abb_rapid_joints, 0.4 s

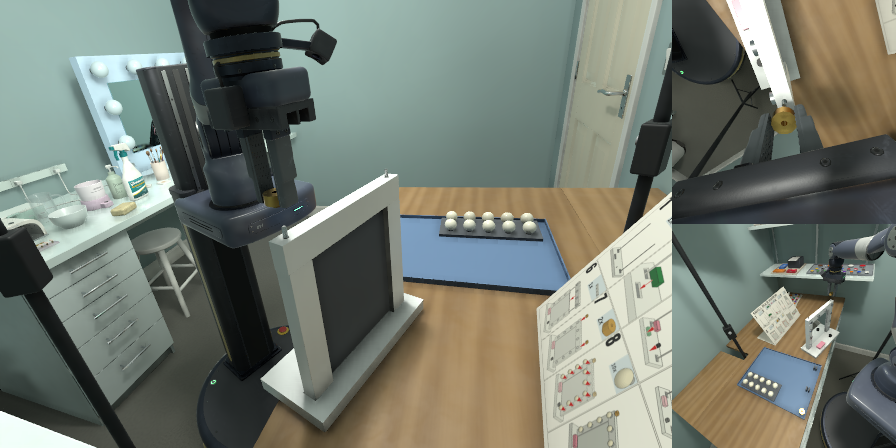R joints 24 37 63 0 80 -119, 537 -210 332, 0 1 -100, 100 8 0, 26. Torso joints 580. Base. Camera 843 -413 454, -66 62 -43, 72 68 -12
MoveAbsJ [23.9,36.9,63.1,0.4,79.8,-118.7], vmax, fine, tool0;
g_MoveTo 26.4;
Set_torso [579.7];
Set_base [0.0,0.0,0.0];

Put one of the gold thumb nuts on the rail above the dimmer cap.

MoveAbsJ [23.7,36.9,63.2,0.4,79.8,-118.5], vmax, fine, tool0;
g_MoveTo 0.0;
Set_base [0.1,0.0,0.0];
